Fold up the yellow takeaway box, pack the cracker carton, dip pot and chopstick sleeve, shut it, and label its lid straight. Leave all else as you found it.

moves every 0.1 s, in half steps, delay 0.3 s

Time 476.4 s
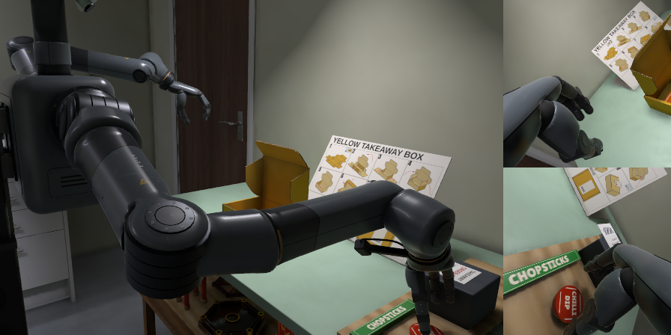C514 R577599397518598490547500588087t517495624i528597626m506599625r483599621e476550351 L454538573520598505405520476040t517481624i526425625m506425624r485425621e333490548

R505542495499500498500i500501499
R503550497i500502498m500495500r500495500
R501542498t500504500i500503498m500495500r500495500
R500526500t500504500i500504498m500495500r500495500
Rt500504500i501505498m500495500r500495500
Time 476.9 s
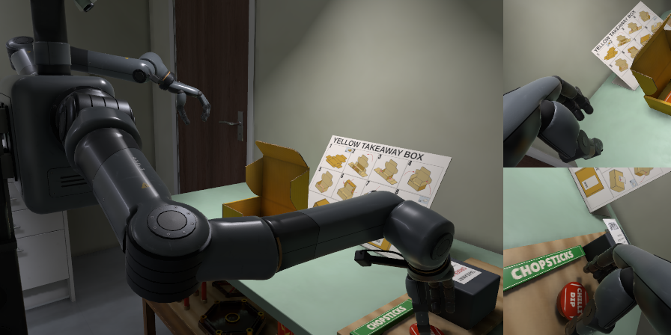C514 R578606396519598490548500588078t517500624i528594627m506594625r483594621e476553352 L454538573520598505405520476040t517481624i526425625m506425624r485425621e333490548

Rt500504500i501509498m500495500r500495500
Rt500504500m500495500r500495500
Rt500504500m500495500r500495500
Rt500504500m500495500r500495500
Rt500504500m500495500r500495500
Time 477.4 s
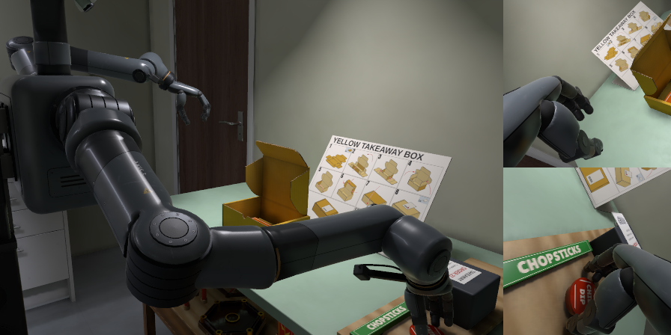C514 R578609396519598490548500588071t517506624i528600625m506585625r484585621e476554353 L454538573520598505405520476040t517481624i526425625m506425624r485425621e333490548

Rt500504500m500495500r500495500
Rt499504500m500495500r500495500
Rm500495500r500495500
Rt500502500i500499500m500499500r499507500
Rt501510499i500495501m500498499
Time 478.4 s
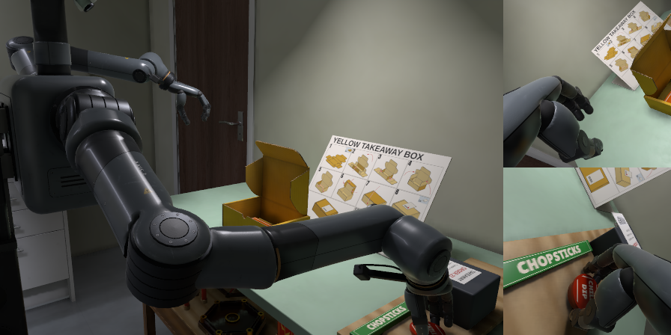C514 R578609396519598490548500588054t518517623i528593627m506582625r484585621e476554353 L454538573520598505405520476040t517481624i526425625m506425624r485425621e333490548

Rt500513498
Rt500514498m500485497r500499500
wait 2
R498468501499502502500
R493434504
R477410525t499513498i500496500m500486497r500499500
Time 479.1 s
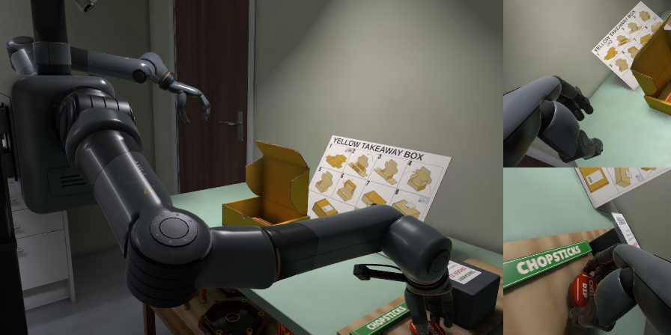C514 R578609396519598490548500588054t518517623i528592626m506581625r484582621e476554353 L454538573520598505405520476040t517481624i526425625m506425624r485425621e333490548

R456412548
R444436562500502500500
R439468566
R434488567501504502500
R429496570501504502500
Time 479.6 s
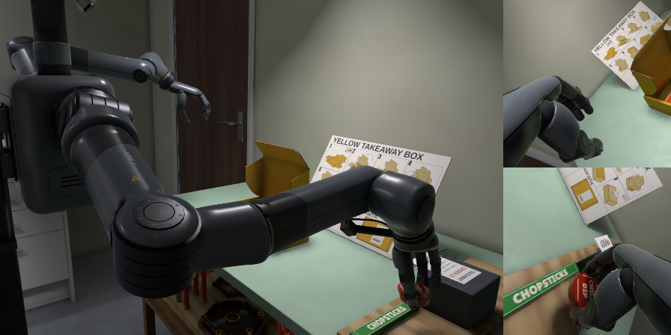C514 R568589406519598489549500587051t517516623i527587626m506581625r484581621e472548347 L454538573520598505405520476040t517481624i526425625m506425624r485425621e333491548

R424496573502504501500
R421494576500504500500
R419496580500506500500
R416496581502506501500t500514498i500499500m500485497r500499500
R416496583502506501500e513508512
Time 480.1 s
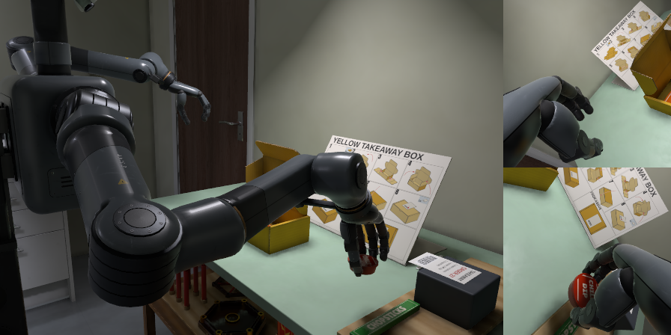C514 R551588424518598489552500585051t517516623i527587626m506581625r484581621e468550346 L454538573520598505405520476040t517481624i526425625m506425624r485425621e333491548

R417498585499506502500
R419498586499506502500
R423498585502506501500e538534543
R433498579502506501500e514594572
R443498572502506501500e492626597
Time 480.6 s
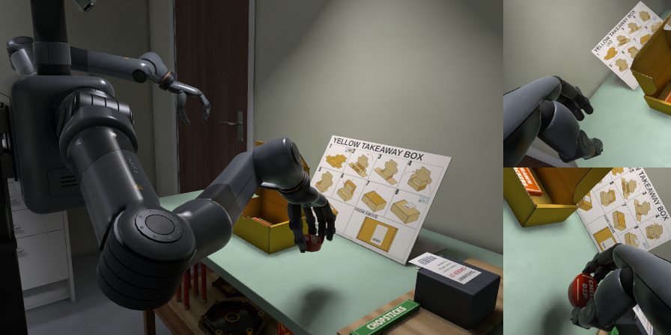C514 R526587448517598487558501581051t517516623i527586626m506581625r484580621e473553350 L454538573520598505405520476040t517481624i526425625m506425624r485425621e333491548

R447496575502504501500e498602601
R445496581500504500500e523556593
R449498590500506500500e539530595
R460500601500508500500
R477500608500508500500
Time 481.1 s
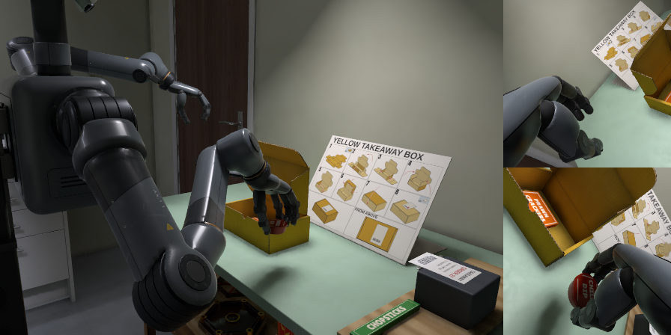C514 R512587467516598487562500578051t517516623i527586626m506581625r484580621e476576373 L454538573520598505405520476040t517481624i526425625m506425624r485425621e333491548

R495500612500506500500
R513500605500506500500
R533504592500506500500
R545514570502506501500
R546534544
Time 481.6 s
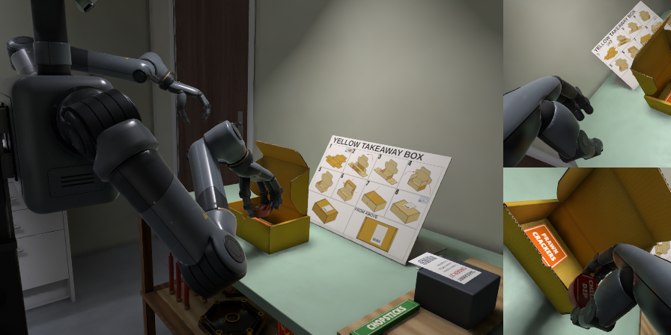C514 R509587498515598485569501573051t517516623i527586626m506581625r484580621e486579403 L454538573520598505405520476040t517481624i526425625m506425624r485425621e333490548

R537544523
R521528506
hold
hold
hold
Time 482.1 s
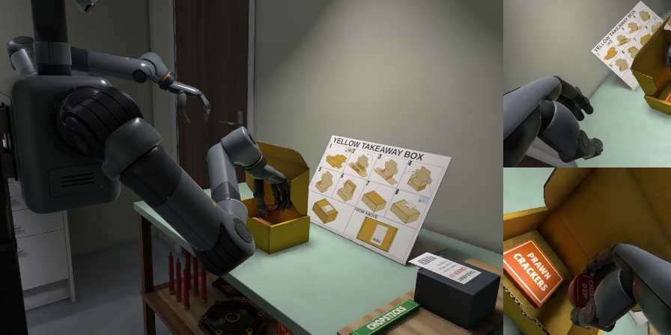C514 R517594507514598485570501571051t517516623i527586626m506581625r484580621e488578412 L454538573520598505405520476040t517481624i526425625m506425624r485425621e333490548

R501530490
R499558481
R498564483e487510470
R500552492
R501542498
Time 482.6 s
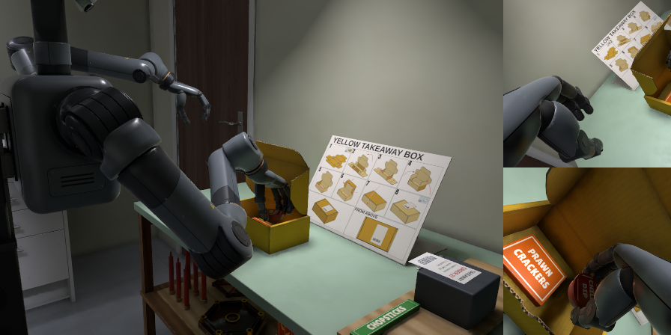C514 R517600505514598485570500571051t517516623i527586626m506581625r484580621e486579408 L454538573520598505405520476040t517481624i526425625m506425624r485425621e333491548

R500534500
R498518499
hold
hold
R500500500
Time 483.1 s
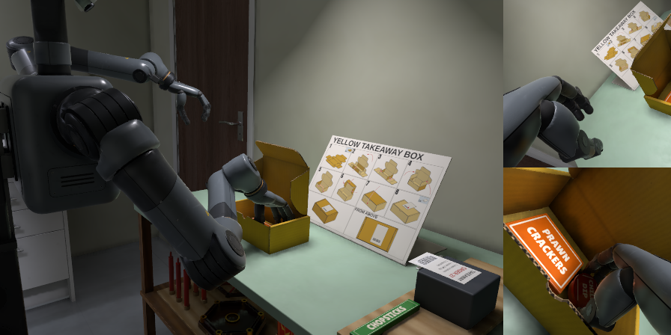C514 R518611504514598486570500571051t517516623i527586626m506581625r484580621e484581405 L454538573520598505405520476040t517481624i526425625m506425624r485425621e333490548

Rt500511499m500489498
Rt500504500m500496500
Rt500499500i500501500m500501500r500501500
Rt500499500i500502500m500501500r500502500
Rt500498500i500503501m500501500r500503500
Rt500498500i500503501m500502500r500503500
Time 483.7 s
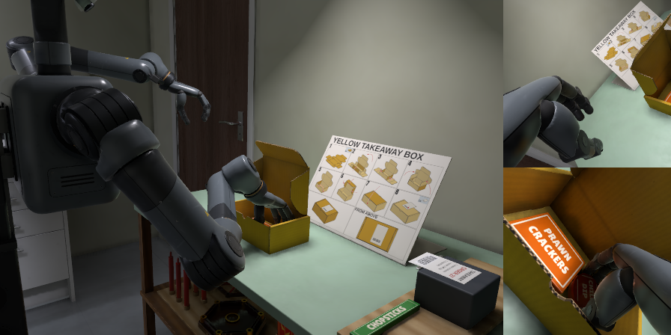C514 R517611504514598486570500571052t517515624i527586626m506582625r484581621e484581405 L454538573520598505405520476040t517481624i526425625m506425624r485425621e333490548

Rt500494500i500505500m500506500r499506500
Rt500492500i500505499m500506499
Ri500504498m500504499
hold
Ri500500499r500501500
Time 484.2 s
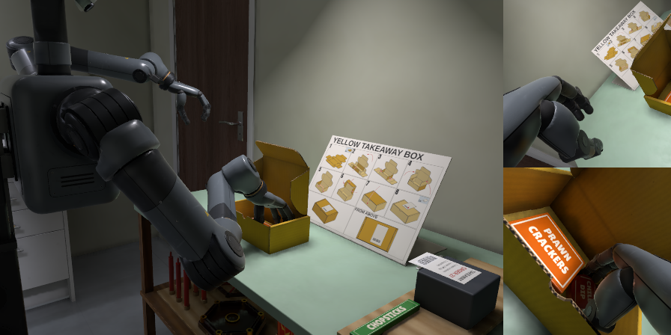C514 R517611504514598486570500571065t517509624i528593627m506588625r484587621e484581405 L454538573520598505405520476040t517481624i526425625m506425624r485425621e333490548

Rt500499500i500498500m500499500
Ri500497500
R500494500t500501500i500499500m500498500r500499500
R501464502i500497500
R500430506i500497500
R487408503i500497500
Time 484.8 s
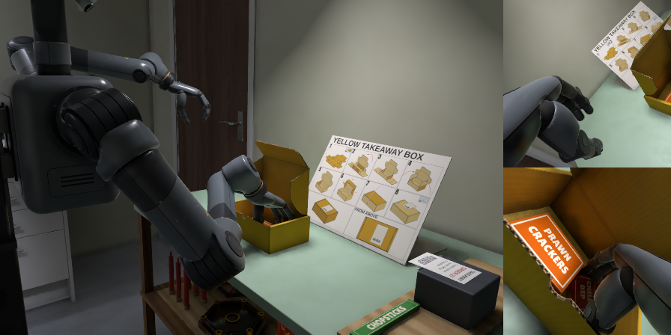C514 R517610504514598485570501571068t517506624i528592625m506588625r484588621e484581405 L454538573520598505405520476040t517481624i526425625m506425624r485425621e333490548

R472406490500502500500i500501500
R449428466502512499500t500505500i500499500m500498500e501500498
R438454440506524500500t499500500m500499500
R456478416510538501500t500502500i500500499
R489492402513546499500t500498500i500498500m500501500
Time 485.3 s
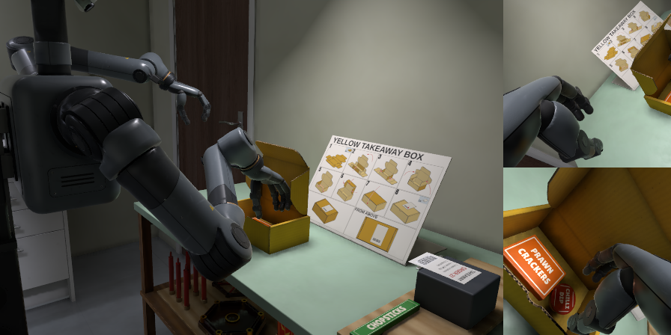C514 R512589502514598487572499569064t517507624i527590625m506587625r484588621e487579408 L454538573520598505405520476040t517481624i526425625m506425624r485425621e333490548

R516500388513550499500
R534500381515554500500
R547500386515556500500
R555500395515554500500e460502440
R566500402515556500500e465502453
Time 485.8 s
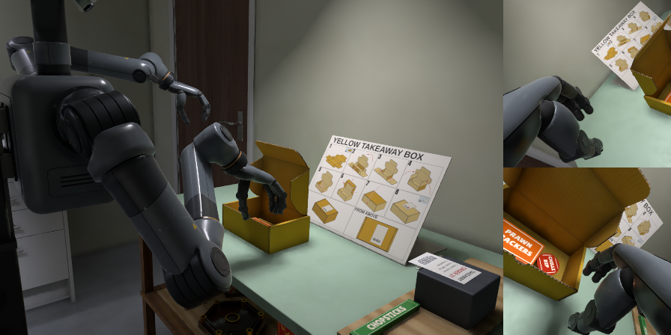C514 R510586475511599494594492534063t517507624i527587625m506587625r484588621e476584391 L454538573520598505405520476040t517481624i526425625m506425624r485425621e333491548

R575500404515560498500e469504471
R582500404517564498500e475506487
R585500407517564498500e482506497
R586500411515562498500e494506507
R586500413513558497500e503504513
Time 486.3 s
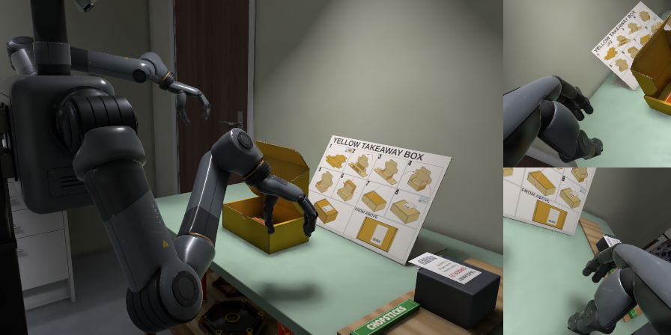C514 R527586449510599504597491480064t517507624i527587625m506587625r484588621e466585380 L454538573520598505405520476040t517481624i526425625m506425624r485425621e333491548

R580500420513552497500e511502513
R576500425511546497500
R568502431509538496500
R559508435507530498500
R551524441505522497500
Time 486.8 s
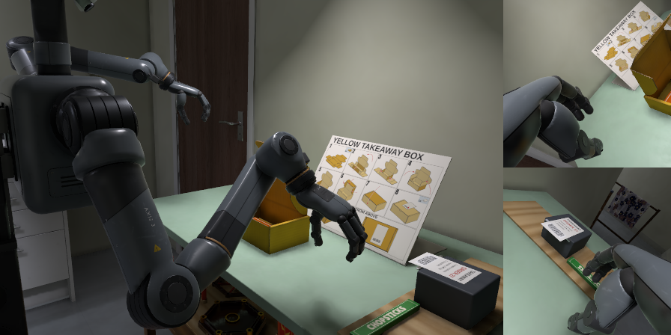C514 R549585427515598511576496435064t517507624i527587625m506587625r484588621e468586384 L454538573520598505405520476040t517481624i526425625m506425624r485425621e333491548

R545540448505518497500
R540554453504516499500e493498488
R536556460502512499500
R521538475
hold
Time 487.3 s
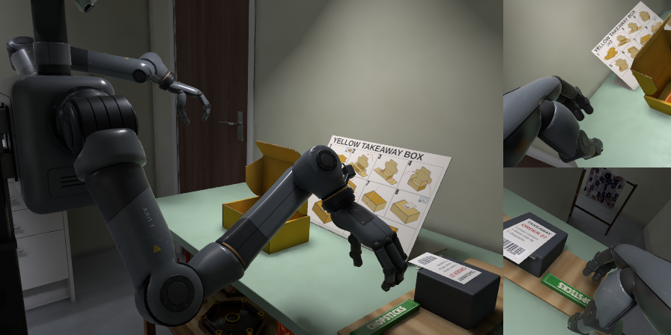C514 R562593412518597514560500420064t517507624i527587625m506587625r484588621e468586384 L454538573520598505405520476040t517481624i526425625m506425624r485425621e333491548

hold
hold
R500502500
hold
R503510495497500505500t500504500i500496500m500495500r500495500
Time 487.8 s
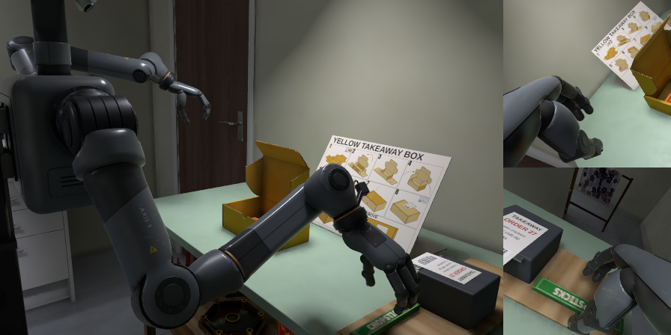C514 R565598409519597514558500419064t517507624i527587625m506587625r484588621e467586382 L454538573520598505405520476040t517481624i526425625m506425624r485425621e333490548

R505526489490500516500
R508538488487500517500t500504500m500495500r500495500
R506542491491498512500t500504500i500496500m500495500r500495500
R501540496t500504500i500496500m500495500r500495500
R499536498499500502500t500504500i500495500m500495500r500495500
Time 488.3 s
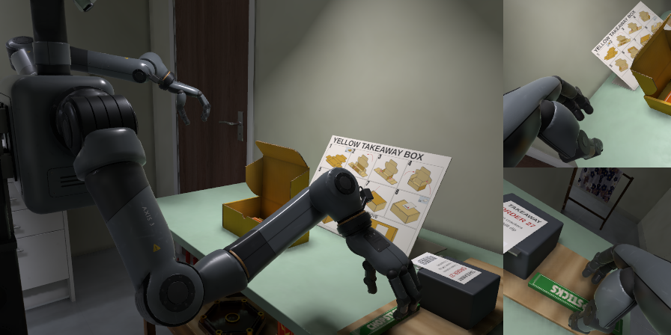C514 R566603407511599508558500419056t517510624i527583625m506582625r484583621e470585383 L454538573520598505405520476040t517481624i526425625m506425624r485425621e333490548

R498528499t500504500i500495500m500495500r500495500
Rt500504500i499494500m500495500r500495500
Rt500504500i499494500m500495500r500495500
Rt500504500i499494500r500495500
R499506502t500504500i499494500m500495500r500495500
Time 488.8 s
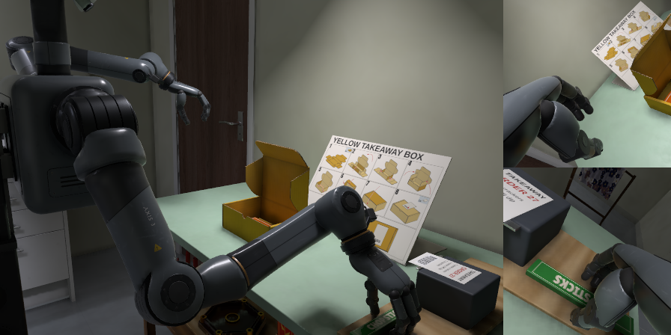C514 R566610406509599506559500419042t517517624i526575625m506576625r485574621e469585384 L454538573520598505405520476040t517481624i526425625m506425624r485425621e333490548

Rt500504500i499494500m500495500r500495500
Rt500505500i499493500m500495500r500495500
Rt500505500i499493500m500494500r500495500
Rt500505500i499493500r500495500
Rt500500499i500498499m500494499r500495500
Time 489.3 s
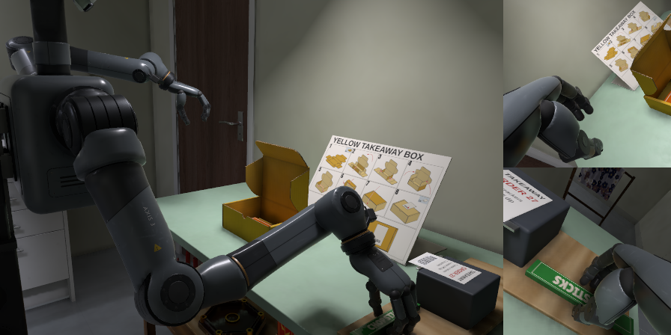C514 R566610406509599506559499419031t517522624i525566625m506574625r486567621e469585383 L454538573520598505405520476040t517481624i526425625m506425624r485425621e333490548

Rm500493499r500495500
R497504503m500493499r500500499
R498500501t500501500r500501500
R499498502t500501500m500495500
Rm500495500
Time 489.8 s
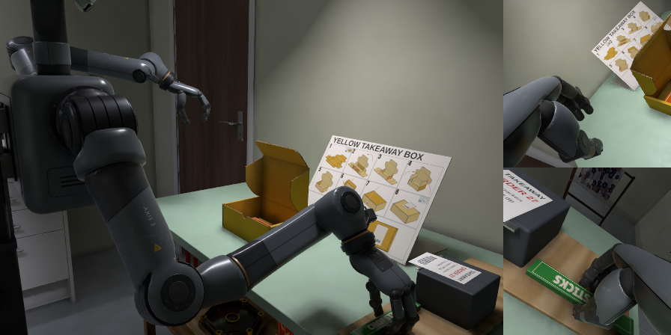C514 R566610406509599506559499419028t517522623i525563625m506569625r486561621e469585383 L454538573520598505405520476040t517481624i526425625m506425624r485425621e333491548

Rm500495500
Rm500495500
R501500498m500498500
Rt500508499i500497499m500499499r500498499
Rt501516497i499493498m500498498
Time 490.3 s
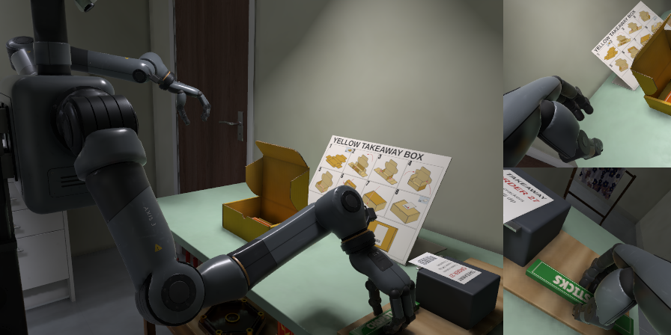C514 R566610406508599506559500419024t517522623i525563625m506562625r486563621e469585384 L454538573520598505405520476040t517481624i526425625m506425624r485425621e333491548

Rt501520495i499490497m500496498r500497499
Rm500495498
Ri499489497m500493498
R499498502
hold
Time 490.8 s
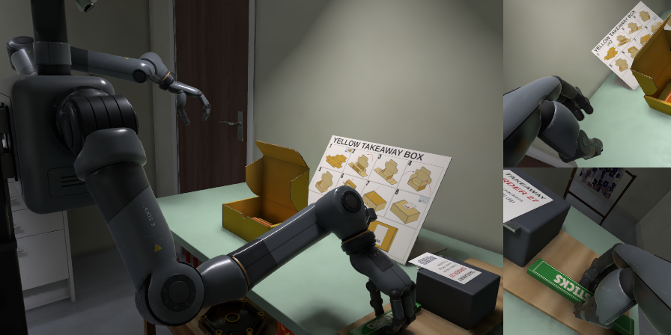C514 R566610406508599506559500419021t517525623i525562624m506562624r486562621e469585384 L454538573520598505405520476040t517481624i526425625m506425624r485425621e333490548

R498500501
hold
hold
hold
R494468500
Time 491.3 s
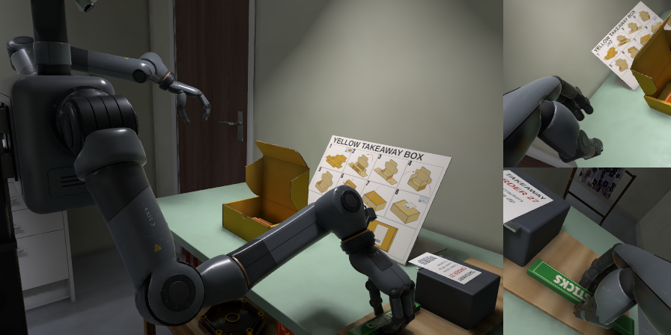C514 R566610406508599506559500419020t517525623i525562625m506561625r486561621e469586384 L454538573520598505405520476040t517481624i526425625m506425624r485425621e333490548

R484434504500498500500e510492492
R473408516500496500500e516490496
R463404529500496500500e519492505
R457426544500494500500
R452460555499488502500
R447482566499482502500
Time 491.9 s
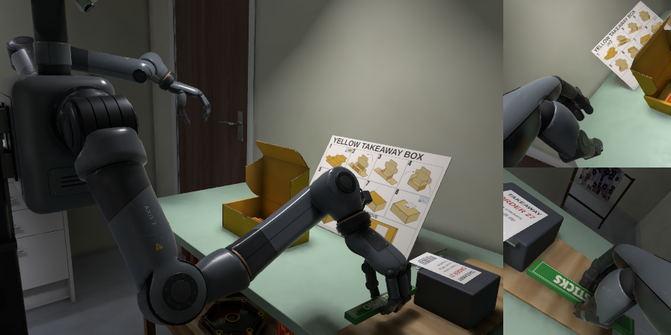C514 R561596409509599507560500420020t517525623i525562625m506561625r486561621e471584383 L454538573520598505405520476040t517481624i526425625m506425624r485425621e333490548

R442492576499476502500
R436496582500470500500
R432494589500466500500e479518525
R433496594499462502500
R432496598501460502500
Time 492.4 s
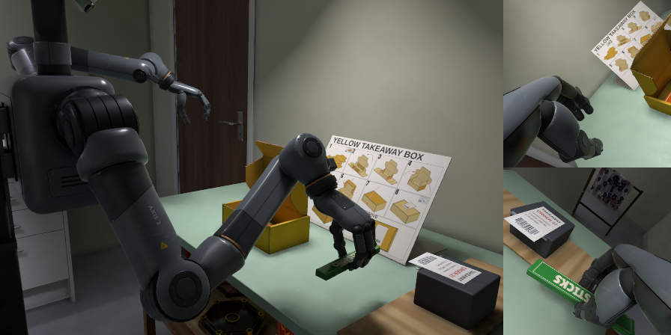C514 R546587428508599508574499433020t517525623i525562625m506561625r486561621e469587387 L454538573520598505405520476040t517481624i526425625m506425624r485425621e333491548

R434498598502460501500
R437498597502462501500
R440500598499464502500e509502529
R445500595499468502500e516500533
R452500593502472501500
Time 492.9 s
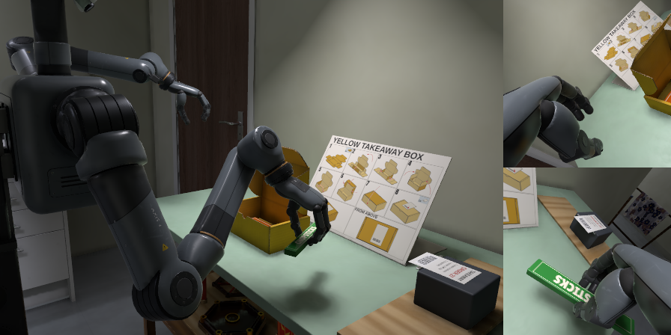C514 R530586452505599509592499460020t517525623i525562625m506561625r486561621e466590394 L454538573520598505405520476040t517481624i526425625m506425624r485425621e333491548

R456500594502476501500
R459500599502478501500
R460500601502478501500
R464500602500478500500e518488565
R471500602500480500500e518484565
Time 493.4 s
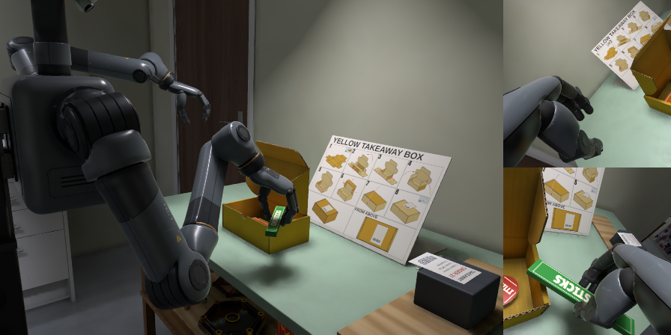C514 R515586480502599510599500488020t517525623i525562625m506561625r486561621e470590407 L454538573520598505405520476040t517481624i526425625m506425624r485425621e333491548

R476500595502482501500e514482564
R483500587502484501500t502518495e512482555
R493500573502488501500e522478543
R505504559502492501500e529474531
R522522543e523480514
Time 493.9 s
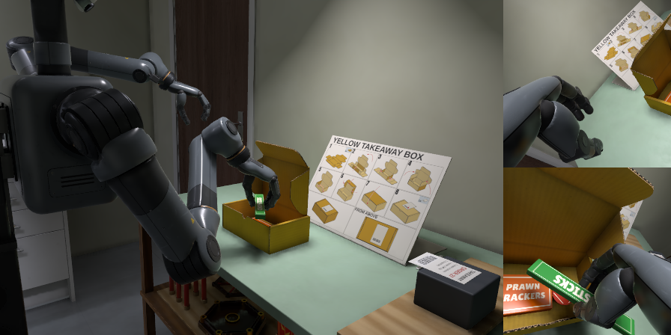C514 R508587504500600510600500504020t517525623i525562625m506561625r486561621e474586424 L454538573520598505405520476040t517481624i526425625m506425624r485425621e333491548

R531534529
R523526516
R507510504
hold
hold
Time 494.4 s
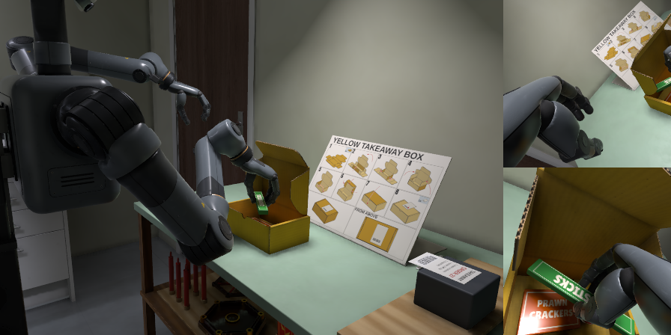C514 R511591518499599510600500509020t517525623i525562625m506561625r486561621e478581429 L454538573520598505405520476040t517481624i526425625m506425624r485425621e333490548

hold
hold
hold
R502500499
hold
hold
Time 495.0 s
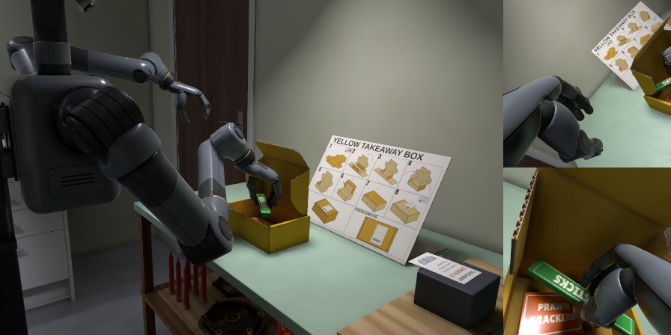C514 R512592518499599511600500509020t517525623i525562625m506561625r486561621e478582428 L454538573520598505405520476040t517481624i526425625m506425624r485425621e333490548

hold
R501528502500496500500
R503556505500494500500
R501560504500494500500
R499548502
R500538500
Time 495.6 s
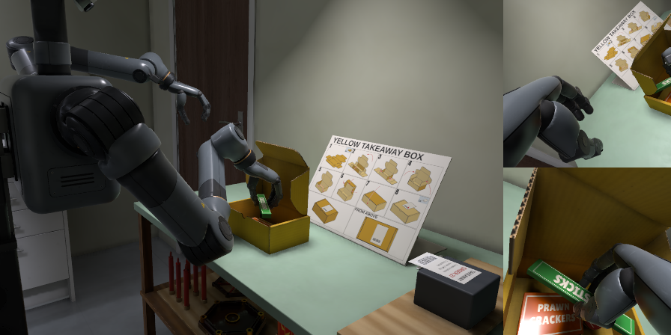C514 R512596518499599510599500511020t517525623i525562625m506561625r486561621e477583426 L454538573520598505405520476040t517481624i526425625m506425624r485425621e333490548

R501530498
R501516498
hold
R500500500
hold
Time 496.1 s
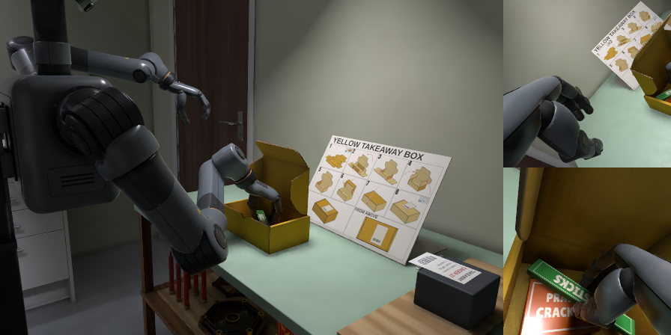C514 R512607518499599510599500512020t517525623i525562625m506561625r486561621e475584424 L454538573520598505405520476040t517481624i526425625m506425624r485425621e333490548

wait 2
Rt501509498i500494498m500497498r500499500
Rt500499500i500499500m500499500r500499500
Ri500501500m500501500r500501500
Rt500499500i500502500m500502500r500502500
Rt500499500i500503500m500503500r500503500
Rt500498500i500503500m500503500r500503500
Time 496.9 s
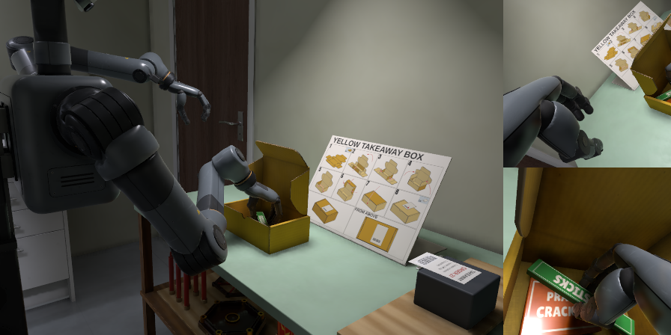C514 R512607518499599511599500512023t517522623i525562625m506562625r486561621e475585424 L454538573520598505405520476040t517481624i526425625m506425624r485425621e333490548

Rt500497500i501506500m500507500r499507500
Rt500499500
Rt500502500
Rt500503500m500501500
hold
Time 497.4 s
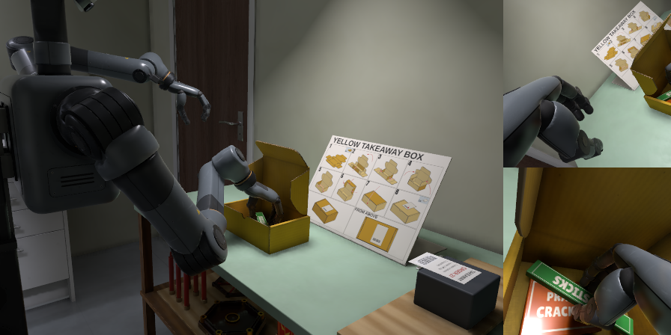C514 R512607518499599511599500512032t517520623i525568625m506568625r486568621e475585424 L454538573520598505405520476040t517481624i526425625m506425624r485425621e333490548

hold
hold
hold
R500470500t500495500i501505500m500505500r499506500
R500438500t500490500i501511500m500511500r499511500e517488515
R493414496t500485500i501515500m500515500r499513500e520482520
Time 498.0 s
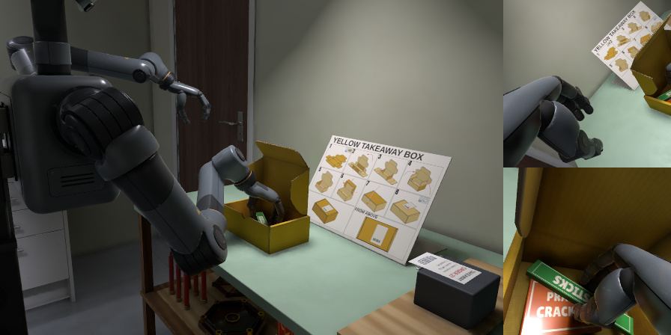C514 R512607518499599511599500512031t517523623i526570625m506570625r485570621e475585424 L454538573520598505405520476040t517481624i526425625m506425624r485425621e333490548

R485410486t500483500i502517500m500516500r499515500
R470436465502490507500t500482500i502516500m500517500r499516500
R458470439506478516500t500488500i501511500r499512500
R457492408511462530500r499507500
R462498388514450539500
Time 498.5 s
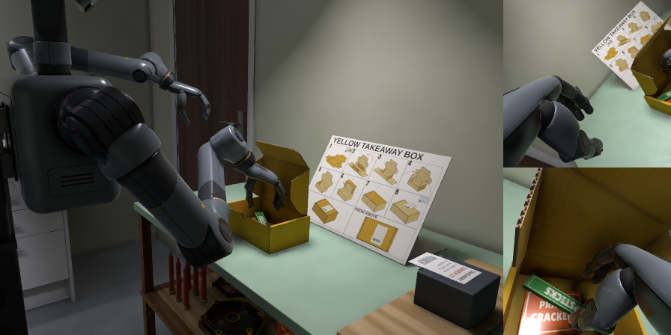C514 R510589516498599511599500513067t517505624i527589625m506589625r484588621e478582426 L454538573520598505405520476040t517481624i526425625m506425624r485425621e333490548

R484498390515448537500
R510494403514454531500 L504506499503500503500
R537492423510464523500 L522538494519502513500
R558490437506472516500 L543570487536502526500
R580490443505474514500e545472464 L557588482546500529500e594634598
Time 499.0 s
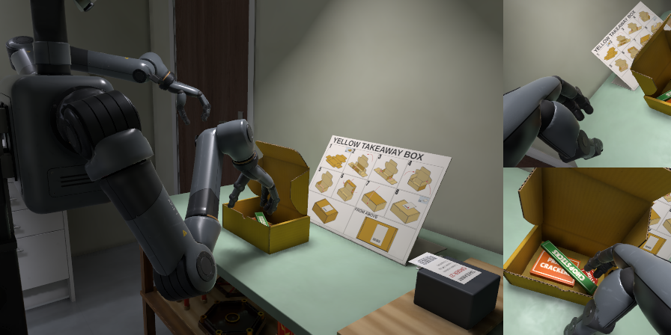C514 R501586491466593516583522551085t517496624i528597625m506598625r483597621e469589401 L454538572520598505405520476040t517481624i526425625m506425624r485425621e333491549

R599488440505474514500e572450447 L563594475550498528500e622656587
R611482443507476514500e578442465 L563596465549498526500e635644559
R608480461507478512500e573442489 L560586454542498522500
R599486487509482513500e571440507 L549576447533498515500
R588492518510488515500 L540564443521498508500
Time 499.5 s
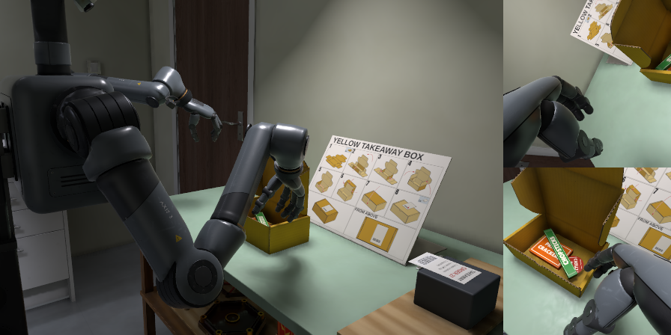C514 R520583474450586510563528573085t517496624i528597625m506598625r483597621e481581392 L466558569497592539402505480040t517481624i526425625m506425624r485425621e359522569

R586496544516494517500 L533552432508496500500
R588498565526500517500 L529540417499494489500
R589500578533504517500 L525532399494492478500
R583502584536506514500 L521526385490490468500e551558472
R568502587532506511500 L517522376486488461500e553562465
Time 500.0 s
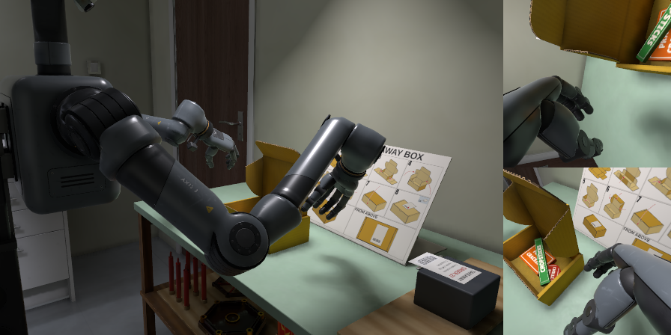C514 R547579479434574516547524585085t517496624i528597625m506598625r483597621e498567403 L478576551489582556403503477040t517481624i526425625m506425624r485425621e383541568

R546500585523506508500 L514520369483488456500e554570452
R522500587515506504500 L513520367481486454500e553576440
R493500594 L512518371482486452500e552572431
R473502598 L510522378481488454500e546564430
R464502596 L507526390482490458500e540556430
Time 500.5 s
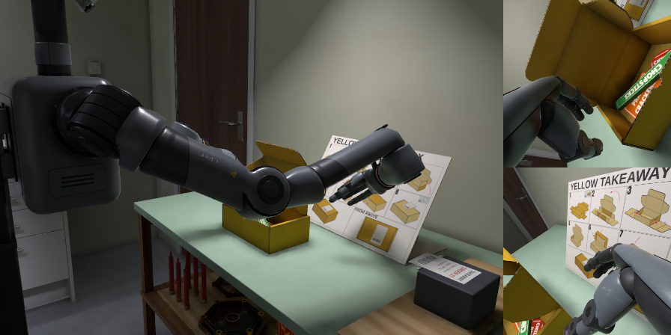C514 R562578503427559536549507587085t517496624i528597625m506598625r483597621e505550427 L484583517516588545413534464040t517481624i526425625m506425624r485425621e398559556

R460500587 L505528412487492465500e529544437
R457500573 L505532437490494475500e515532450
R457500559 L504540462493496486500e504522468
R456502546 L508550488e496514484
R460502533 L514562504e491510495
